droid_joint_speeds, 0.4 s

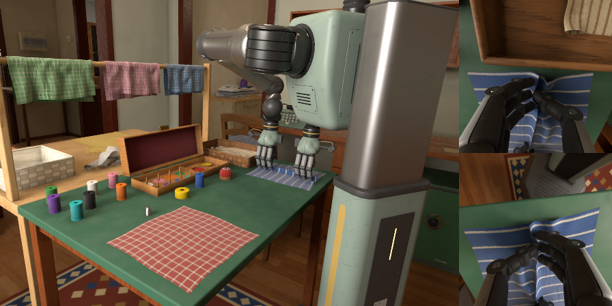R joints 90 14 -117 137 -69 -19 89, 253 -66 16, -2 2 -100, -51 86 3, 0, tips 0 -5 141, 23 10 145, 0 13 145, -23 10 145. L joints 96 9 -118 110 -64 -2 -50, 396 16 17, -1 1 -100, 51 -86 -2, 0, tips 0 6 142, 23 -10 145, 0 -12 146, -23 -6 145. Torso joints 714. Base. Camera -609 633 389, 88 -39 -27, -40 -92 4

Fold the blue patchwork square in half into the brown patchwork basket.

[0.00, 0.00, 0.00, 0.00, 0.00, 0.00, 0.00, 1.00, 0.000, 0.009, 0.001, 0.000, -0.004, -0.002, 0.000, -0.006, -0.001, 0.000, -0.006, 0.000, 0.00, 0.00, 0.00, 0.00, 0.00, 0.00, 0.00, 1.00, 0.000, 0.000, 0.000, 0.000, 0.000, 0.000, 0.000, 0.000, 0.000, 0.000, 0.000, 0.000, 0.000, 0.000, 0.000, 0.000]
